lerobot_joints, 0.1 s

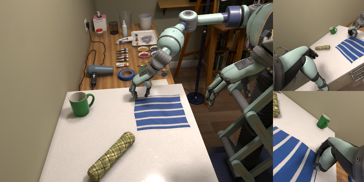R joints 90 9 -101 72 -124 65 -105, 676 23 28, 1 0 -100, 100 0 1, 34, tips 15 23 124, 21 71 125, 4 72 125, -12 72 122. L joints 9 101 20 123 93 -77 37, 431 388 283, 0 0 -100, -100 0 0, 96, tips 15 12 123, 21 -106 124, 4 -106 125, -13 -107 122. Torso joints 415. Camera 714 911 717, -1 -80 -60, -100 6 -5
{"right_j1.pos": 89.8, "right_j2.pos": 9.0, "right_j3.pos": -101.3, "right_j4.pos": 71.8, "right_j5.pos": -123.9, "right_j6.pos": 64.6, "right_j7.pos": -105.4, "right_grip.pos": 35, "right_thumb_x.pos": 15.1, "right_thumb_y.pos": 22.8, "right_thumb_z.pos": 124.1, "right_index_x.pos": 21.0, "right_index_y.pos": 71.3, "right_index_z.pos": 125.2, "right_middle_x.pos": 4.1, "right_middle_y.pos": 71.7, "right_middle_z.pos": 125.4, "right_ring_x.pos": -12.4, "right_ring_y.pos": 72.2, "right_ring_z.pos": 121.7, "left_j1.pos": 9.1, "left_j2.pos": 101.4, "left_j3.pos": 19.7, "left_j4.pos": 123.0, "left_j5.pos": 93.3, "left_j6.pos": -76.6, "left_j7.pos": 37.1, "left_grip.pos": 100, "left_thumb_x.pos": 15.0, "left_thumb_y.pos": 12.0, "left_thumb_z.pos": 123.1, "left_index_x.pos": 21.1, "left_index_y.pos": -105.7, "left_index_z.pos": 124.2, "left_middle_x.pos": 4.0, "left_middle_y.pos": -106.2, "left_middle_z.pos": 125.3, "left_ring_x.pos": -12.6, "left_ring_y.pos": -106.9, "left_ring_z.pos": 121.5, "t1.pos": 415.4}

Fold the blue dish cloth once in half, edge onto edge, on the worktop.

{"right_j1.pos": 88.9, "right_j2.pos": 8.8, "right_j3.pos": -101.8, "right_j4.pos": 71.5, "right_j5.pos": -124.7, "right_j6.pos": 63.9, "right_j7.pos": -104.8, "right_grip.pos": 35, "right_thumb_x.pos": 15.2, "right_thumb_y.pos": 22.6, "right_thumb_z.pos": 124.1, "right_index_x.pos": 20.9, "right_index_y.pos": 70.8, "right_index_z.pos": 125.1, "right_middle_x.pos": 4.1, "right_middle_y.pos": 71.1, "right_middle_z.pos": 125.3, "right_ring_x.pos": -12.4, "right_ring_y.pos": 72.2, "right_ring_z.pos": 121.7, "left_j1.pos": 9.1, "left_j2.pos": 101.4, "left_j3.pos": 19.7, "left_j4.pos": 123.0, "left_j5.pos": 93.3, "left_j6.pos": -76.6, "left_j7.pos": 37.1, "left_grip.pos": 100, "left_thumb_x.pos": 15.0, "left_thumb_y.pos": 12.0, "left_thumb_z.pos": 123.1, "left_index_x.pos": 21.1, "left_index_y.pos": -105.7, "left_index_z.pos": 124.2, "left_middle_x.pos": 4.0, "left_middle_y.pos": -106.2, "left_middle_z.pos": 125.3, "left_ring_x.pos": -12.6, "left_ring_y.pos": -106.9, "left_ring_z.pos": 121.5, "t1.pos": 415.4}
